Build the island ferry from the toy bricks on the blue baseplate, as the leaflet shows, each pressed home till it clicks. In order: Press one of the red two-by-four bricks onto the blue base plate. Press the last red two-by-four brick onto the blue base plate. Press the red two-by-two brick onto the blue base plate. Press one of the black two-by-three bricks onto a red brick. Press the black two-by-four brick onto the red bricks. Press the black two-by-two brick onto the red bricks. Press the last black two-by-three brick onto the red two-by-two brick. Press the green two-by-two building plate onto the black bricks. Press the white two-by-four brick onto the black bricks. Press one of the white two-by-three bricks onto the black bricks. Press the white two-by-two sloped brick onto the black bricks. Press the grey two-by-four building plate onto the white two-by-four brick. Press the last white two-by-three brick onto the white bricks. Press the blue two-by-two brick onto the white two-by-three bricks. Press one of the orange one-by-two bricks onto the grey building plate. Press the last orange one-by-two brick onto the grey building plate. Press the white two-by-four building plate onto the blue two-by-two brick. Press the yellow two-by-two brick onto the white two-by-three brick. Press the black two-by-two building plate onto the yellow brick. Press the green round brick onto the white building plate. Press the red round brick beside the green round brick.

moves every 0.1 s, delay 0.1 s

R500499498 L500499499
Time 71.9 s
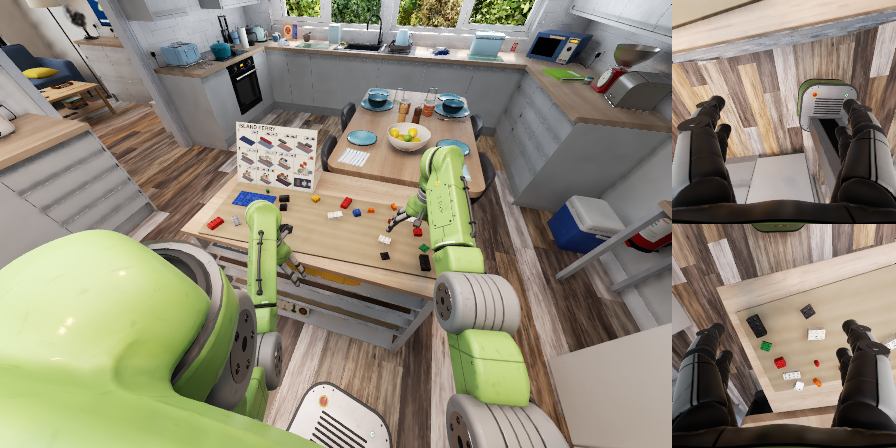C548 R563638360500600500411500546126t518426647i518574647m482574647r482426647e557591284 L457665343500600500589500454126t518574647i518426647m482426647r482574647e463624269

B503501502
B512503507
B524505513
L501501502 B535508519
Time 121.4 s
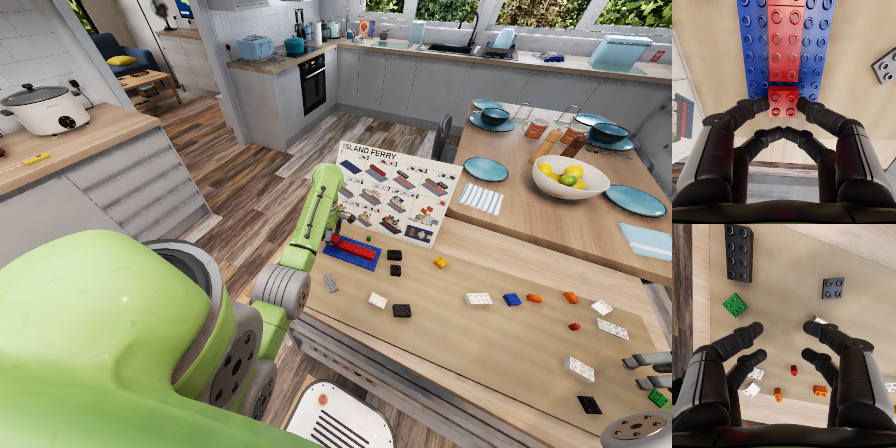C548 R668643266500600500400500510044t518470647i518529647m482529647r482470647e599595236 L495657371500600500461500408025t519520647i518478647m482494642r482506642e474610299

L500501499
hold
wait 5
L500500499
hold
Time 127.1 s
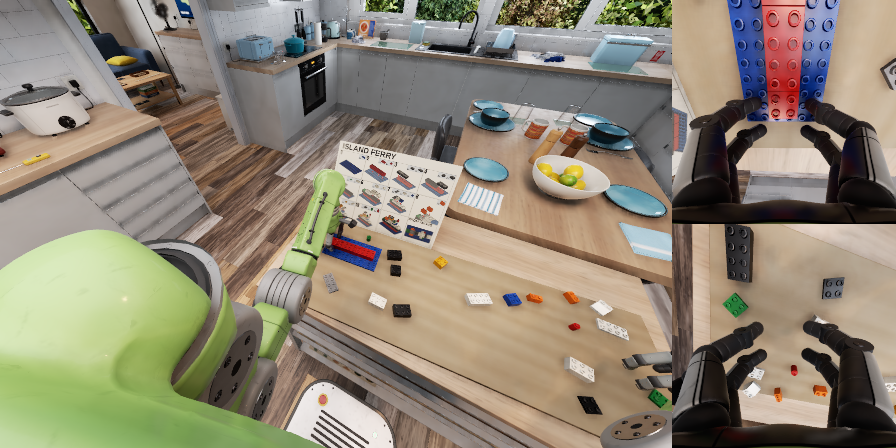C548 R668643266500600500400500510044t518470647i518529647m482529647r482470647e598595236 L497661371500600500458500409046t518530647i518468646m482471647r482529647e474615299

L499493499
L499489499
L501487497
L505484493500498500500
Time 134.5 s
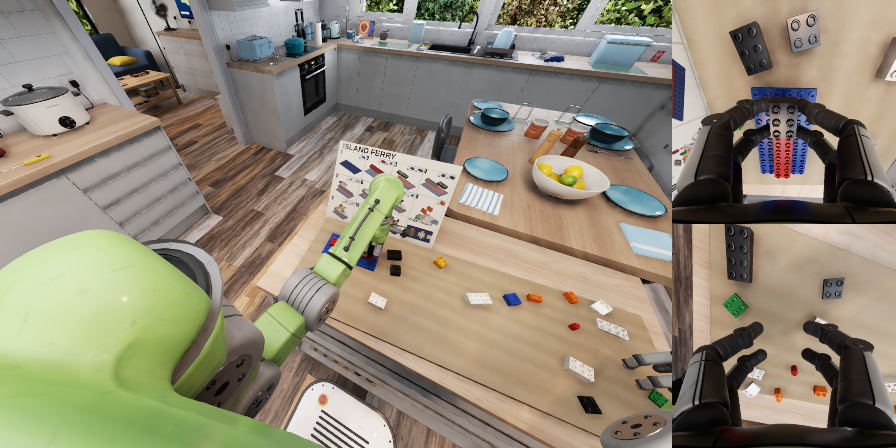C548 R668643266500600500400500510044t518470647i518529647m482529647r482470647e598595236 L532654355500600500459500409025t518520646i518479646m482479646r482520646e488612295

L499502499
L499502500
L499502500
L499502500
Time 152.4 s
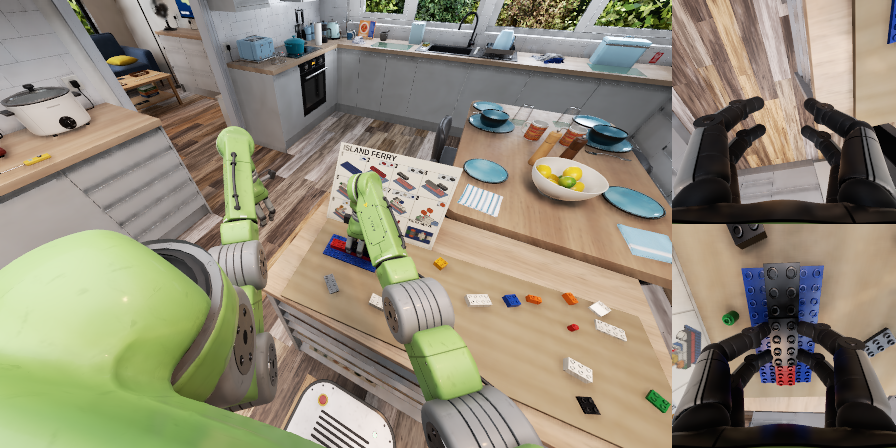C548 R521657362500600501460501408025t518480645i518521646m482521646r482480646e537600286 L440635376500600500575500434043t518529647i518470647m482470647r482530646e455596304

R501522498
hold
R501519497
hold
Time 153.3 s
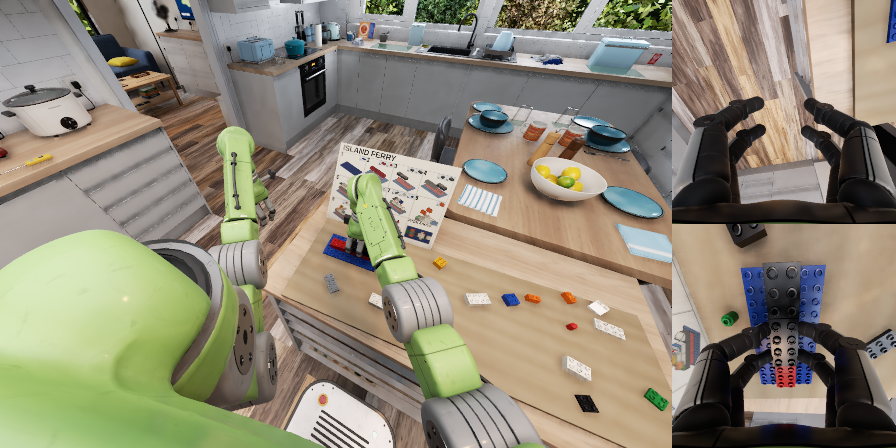C548 R521658362500600501460501408025t518480645i518521645m482521645r482480645e537600287 L440635377500600500575500434043t518529647i518470647m482470647r482530646e455596305

R501502497t500499500i500500501m500500501r500501500
R500501497t500499500i500501500m500501500r500499500
R500501497t500499500i500501500m500501500r500499500
R500500497t500498500i500501500m500501500r500499500
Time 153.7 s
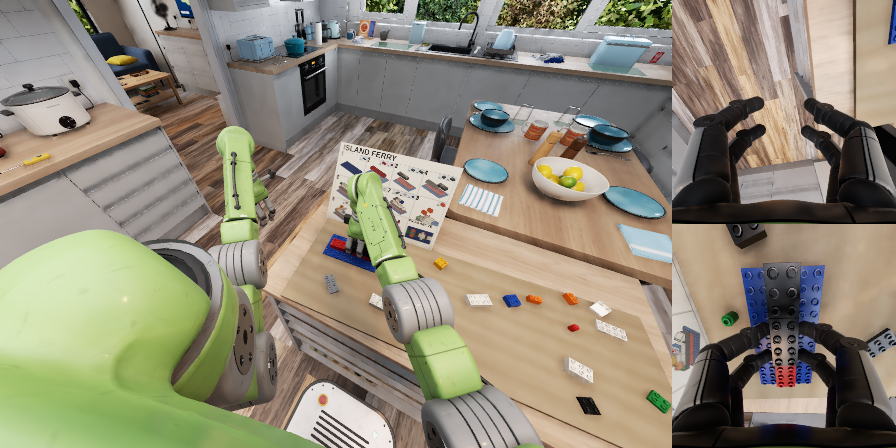C548 R521657361500600500460500408029t518478645i518523646m482523646r482478646e537600285 L440635376500600500575500434043t518529647i518470647m482470647r482530646e455596304

Rt500495500i500505500m500505500r500494500
Rt500493500i500506500m500506500r500492500
Rt500494501
Rt500498501
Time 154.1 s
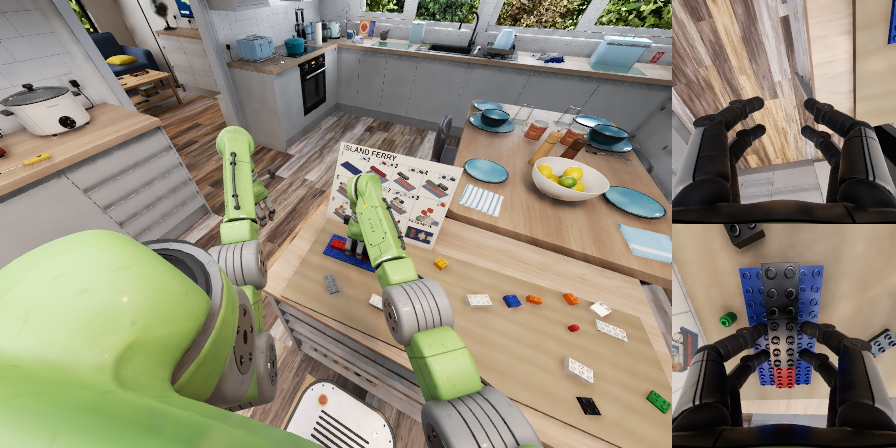C548 R521658360500600500460500409040t518472645i518528646m482528646r482472646e537600285 L440635376500600500575500434043t518529647i518470647m482470647r482530646e455596303

Ri500501501r500499501
hold
hold
R501496498t500499500 L504499498500501500500
R501492498 L509499499500502500500e502503501
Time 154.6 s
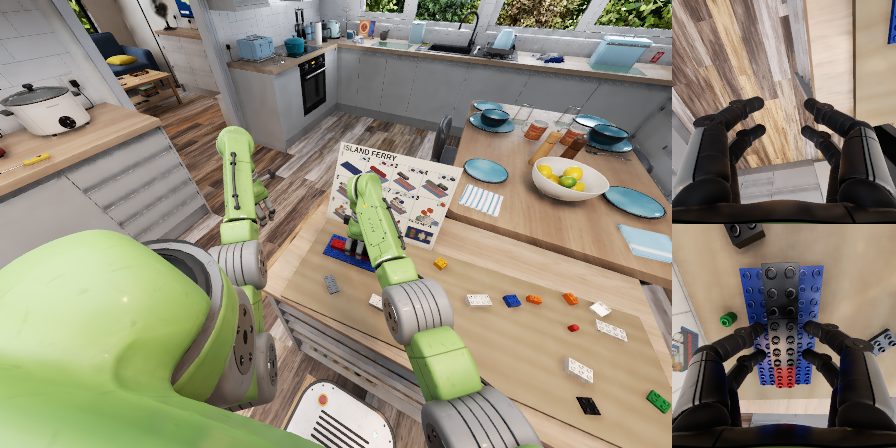C548 R521657360500600500460500409043t518471646i518530647m482530646r482470647e537600285 L440635376500600500575500434043t518529647i518470647m482470647r482530646e455596303

R504486497 L517499500500504500500e505504503
R508480496500501500500 L524499501500506500500
R516472493 L534499501500508500500
R523468489500502500500 L542499500500510500500
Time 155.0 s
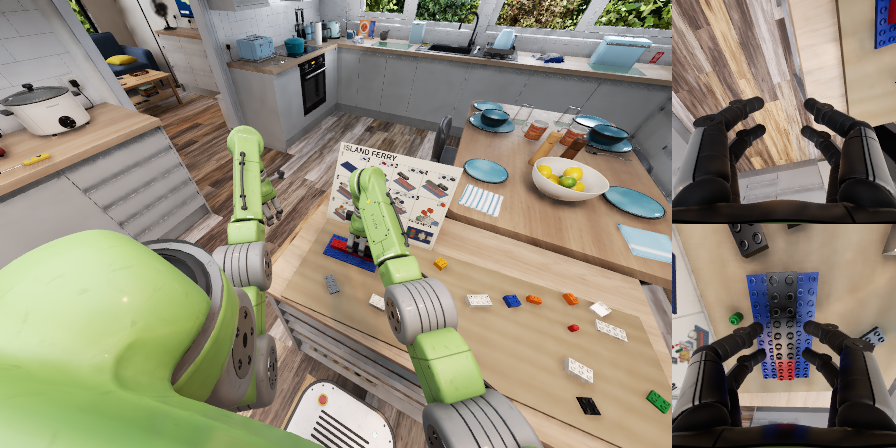C548 R523651360500600500459500409044t518470646i518530647m482530646r482470647e538598284 L448635376500600500570500429043t518529647i518470647m482470647r482530646e458597303

R532467485500503500500 L551499498500513500500
R539469481499504500500t500502501i500497500m500498501r500503500 L556499497500514499500
R546474478499505500500t500502500i500495499m500497500r500505499 L558499494500514499500e520503499
R551480476499505500500t500510498i500484496m500485497r500516496 L558499493501514499500
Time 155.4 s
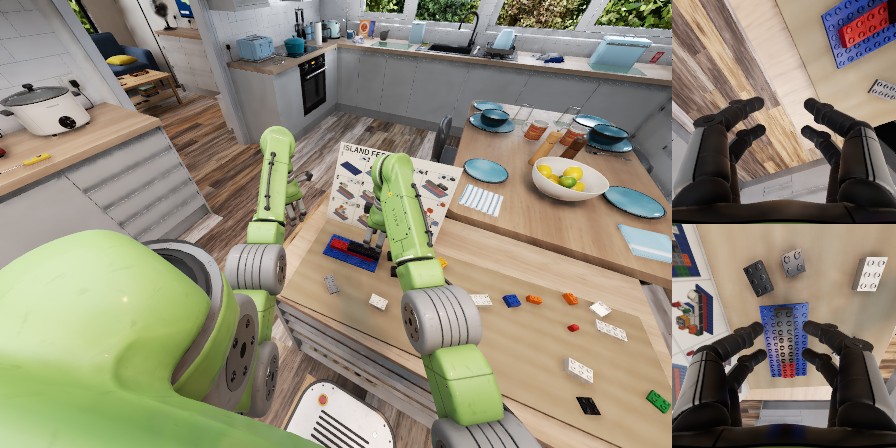C548 R536638354500600501455501411042t518471647i518528647m482529647r482471647e543595279 L468635376500600500557500417043t518529647i518470647m482470647r482530646e465596303

R553489474499505500500t500502499i500497499m500498499r500503499 L557499490501515500500
R553494473499505500500t500509498i500490497m500489497r500510497 L557499487500515500500
R553498472499506499500t500498501i500507502m500505502r500494502 L557499484500515499500
R553500472499506499500t500497501 L556500482500514499500
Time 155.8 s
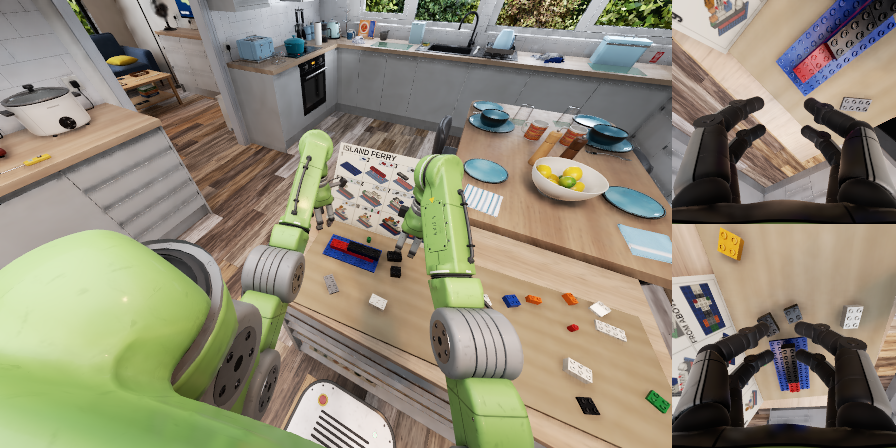C548 R557634344499600501449501414024t518479645i518518644m482519644r482481644e553595270 L492636372499600500538500407043t518529647i518470647m482470647r482530646e473597301

R553501472498505499500 L554500479500514499500e520503495
R553500471499505500500 L553499476500515500500e520503495
R552500470499505500500 L552502474500515500500e519504494
R552500470499506500500 L552505472500514499500e519504493
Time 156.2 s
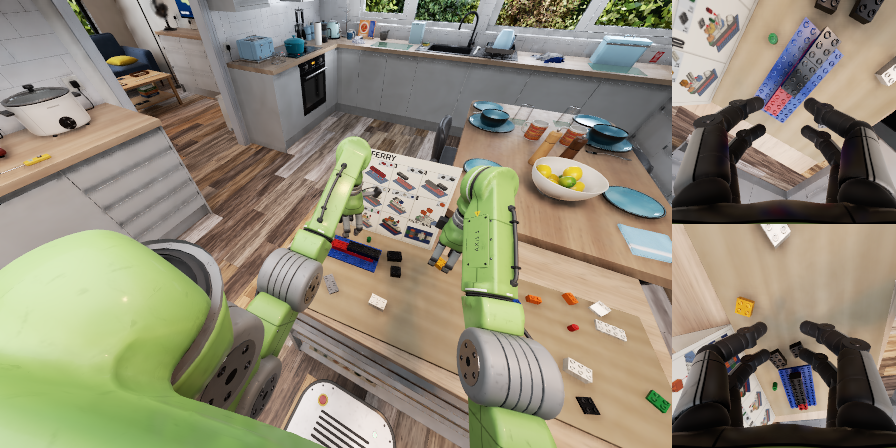C548 R578634333499600501442500418036t518474646i518526647m482525647r482474647e561595262 L514636364499600501518501402043t518529647i518470647m482470647r482530646e481598298

R551500470499506499500e518502486 L550512469499514499500e518508491
R551500469499505499500 L547517469499514499500
R550500468499505499500e518505488 L541523470500513499500e510507496
R549499468499505500500 L535526473500511499500
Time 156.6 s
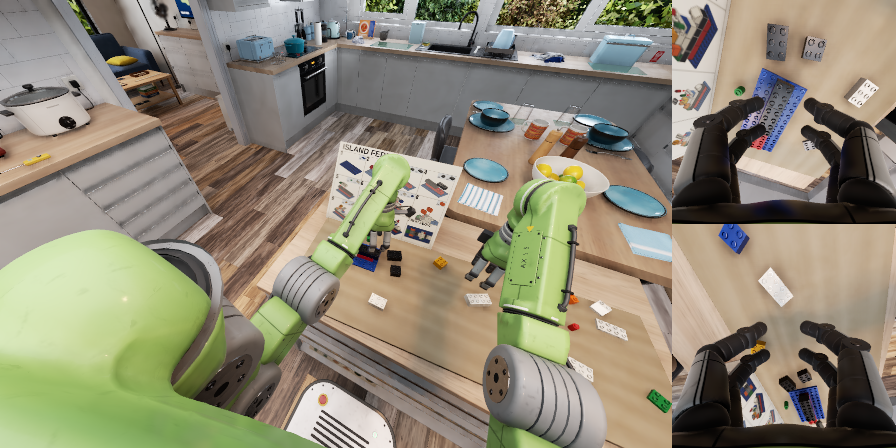C548 R599633321500600500436500423036t518474646i518526647m482526647r482474647e567595255 L534640352500600500498500400043t518529647i518470647m482470647r482530646e488600295

R548499468500505499500 L527528477500509499500
R548499468500505499500 L520527482500507499500
R547500467499506499500 L512523488500505499500
R547500467499506500500 L506518493
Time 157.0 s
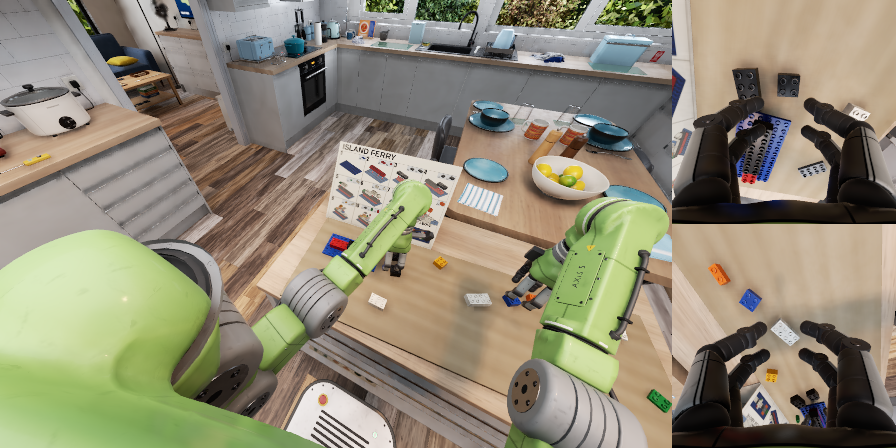C548 R619633308500600500431500428036t518474646i518526647m482526647r482474647e574596250 L545652344500600500486500401043t518529647i518470647m482470647r482530646e491604291

R547499466500505499500 L502511497
R547499466500505499500 L500507499500500500500
R546499465500505499500
R545499465500506499500
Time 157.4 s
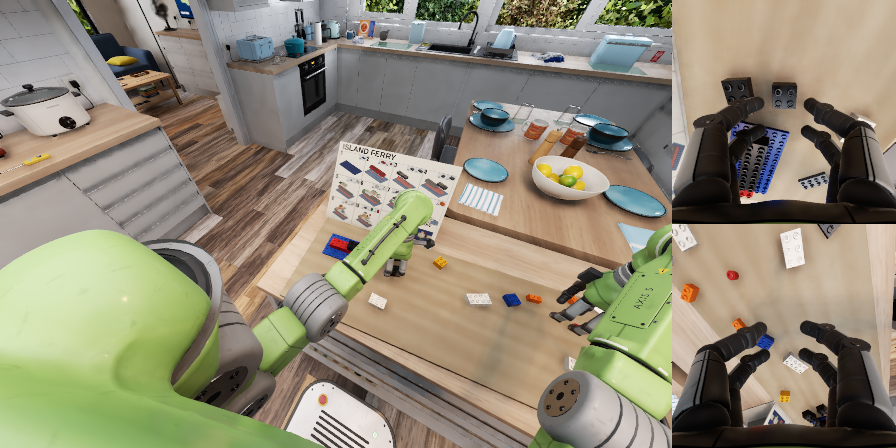C548 R639633294499600500425500434036t518474646i518526647m482526647r482474647e583594246 L546656343500600500484500401043t518529647i518470647m482470647r482530646e492608290

R545499464500506499500
R544499464500505499500
R542499465500505499500
R538498467499505499500
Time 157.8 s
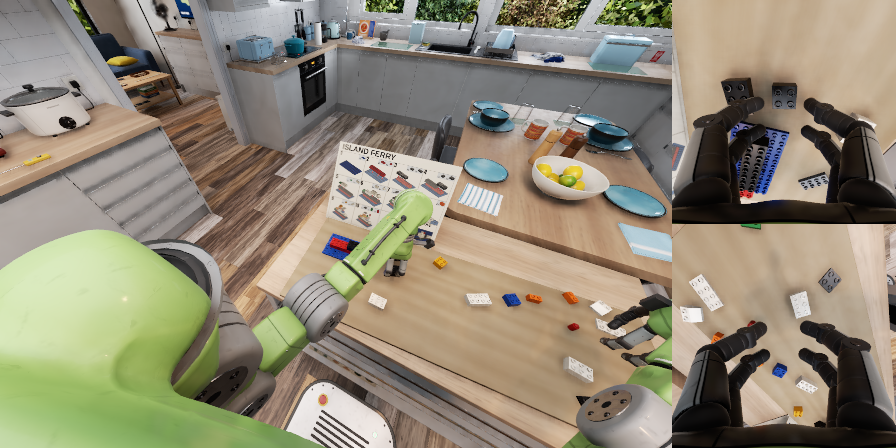C548 R658633280499600500420500440036t518474646i518526647m482526647r482474647e593593242 L546656343500600500484500401043t518529647i518470647m482470647r482530646e491608290

R532498472499504499500
R526498477500503499500
R519499483
R513499488500502499500
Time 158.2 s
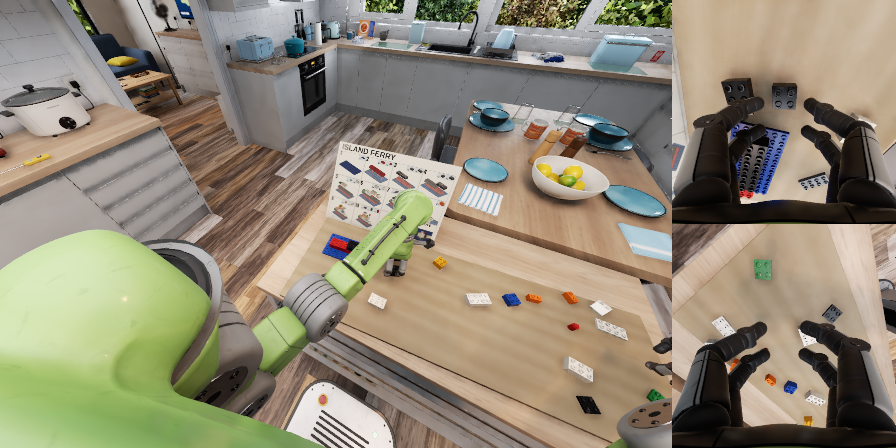C548 R672633268499600500417499444036t518474646i518526647m482526647r482474647e603590239 L546656343500600500484500401043t518529647i518470647m482470647r482530646e491608290

R506499493
R501498497
hold
hold
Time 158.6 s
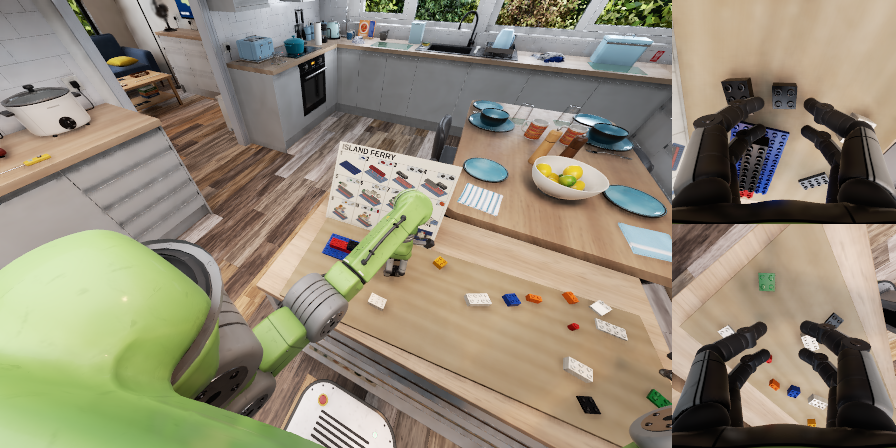C548 R674633266500600500416500445036t518474646i518526647m482526647r482474647e605590238 L546656343500600500484500401043t518529647i518470647m482470647r482530646e491608290

hold
R499499499
hold
L498502499
L498504499
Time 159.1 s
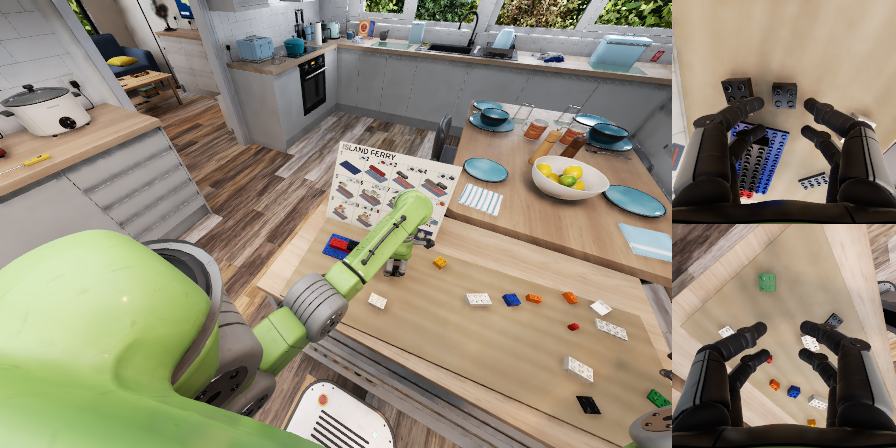C548 R674633266500600500416500445036t518474646i518526647m482526647r482474647e605590238 L546656343500600500484500401043t518529647i518470647m482470647r482530646e491608290

L497507499
L497509499
L498511500
L499510500t500497500i500503500m500504500r500498501
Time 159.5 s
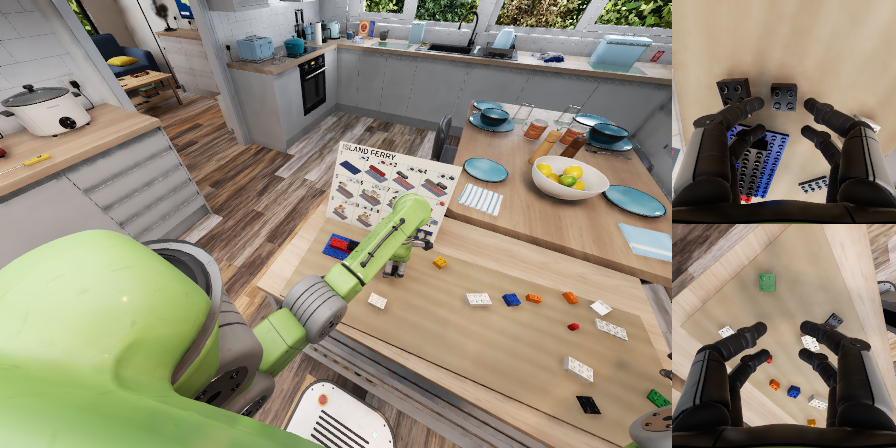C548 R674633266500600500416500445036t518474646i518526647m482526647r482474647e605590238 L545660343500600500484500401043t518529647i518470647m482470647r482530646e491610289

L499508500t500491500i500509500m500509500r500492501
L498506499t500488500i500512500m500513500r500488500
Lt500495500i500509500m500508500r500491500
Lt500492497i500512496m500512496r500489496
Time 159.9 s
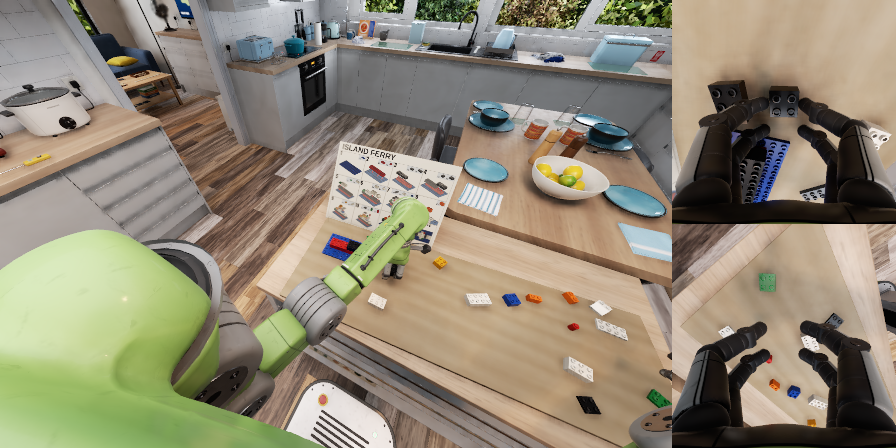C548 R674633266500600500416500445036t518474646i518526647m482526647r482474647e605590238 L546663343500600500484500401028t518521647i518477647m482480647r482521647e490611289

Lt500482492i500527488m500523489r500477489
Lt500474487i500537480m500531482r500469482
Lt500475488i500535482m500522487r500478488
Lt500473488i500537482m500519490r500481491
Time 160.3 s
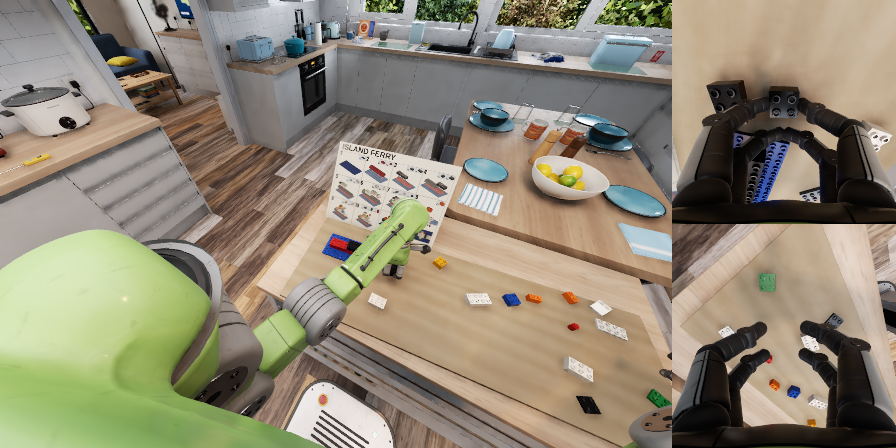C548 R674633266500600500416500445036t518474646i518526647m482526647r482474647e605590238 L546663343500600500484500401025t518520646i518479646m482495640r482506640e491611289

Lt500474488r500482491
hold
Lt500475489i500536482m500518490
Lt500476490i500535483m500517491r500484491
Lt500477490i500534484m500516491r500485492
L499497500
L499493500i500533485m500515492r500486493
L498486500
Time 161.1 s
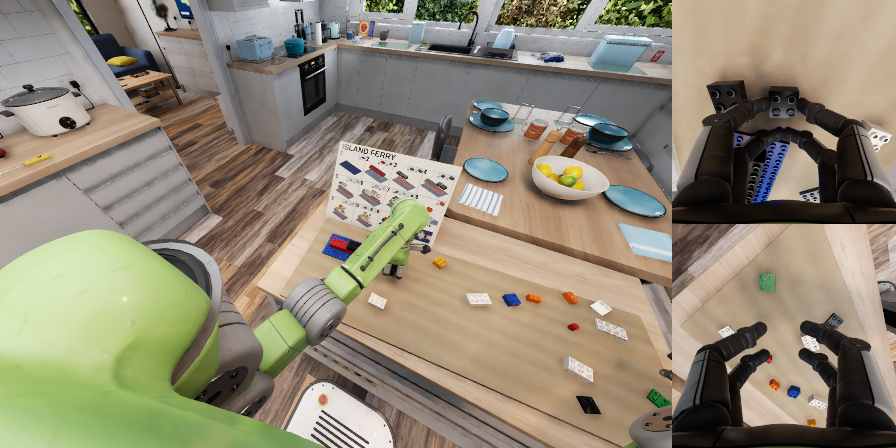C548 R674633266500600500416500445036t518474646i518526647m482526647r482474647e605590238 L546663343500600500484500401025t518520646i518478646m482495641r482505641e491611289

L496480500
L491475503500501500500t500478491i500532486m500514493
L485472507500502500500r500486493
L477472513500504500500e494489506
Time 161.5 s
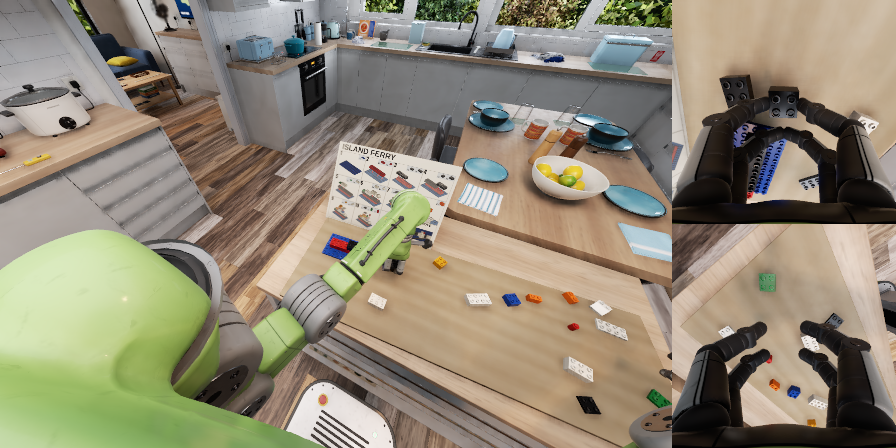C548 R674633266500600500416500445036t518474646i518526647m482526647r482474647e605590238 L544655343500600500484500401025t518520646i518478646m482495641r482506641e490607290

L470475517500505500500r500487493e493494507
L463481522500506500500i500531486e490497509
L456487525500508501500e487498510
Re501499501 L452493527500508501500e486501512
